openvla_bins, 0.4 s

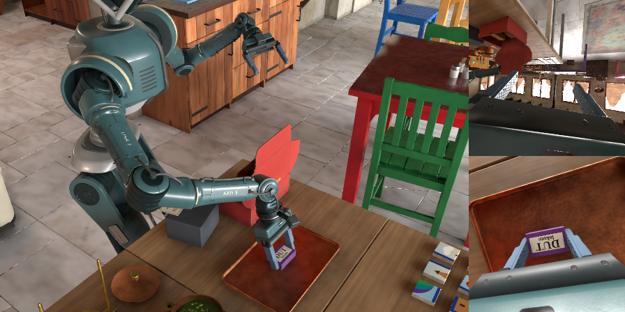R 129 267 1260, 27 90 35, -61 44 -66, 69. L 127 -319 1656, 43 82 -38, 90 -34 28, 110. Base. Camera 942, 0 -83 -56

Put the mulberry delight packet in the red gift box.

112 85 104 128 128 128 156 128 128 128 128 128 128 255 128 128 128
